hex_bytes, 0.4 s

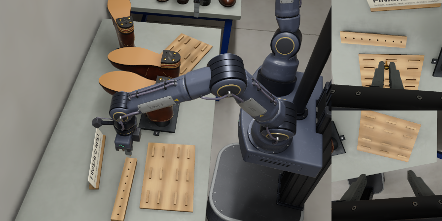R 133 897 1307, 0 100 0, 27 0 96, 82. L -134 997 649, 0 100 -1, 15 1 99, 9. Base. Camera 1189, -1 77 63, 100 1 0

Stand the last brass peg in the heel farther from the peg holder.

80080580280080080040F758CEF52F800800800FFF800800800
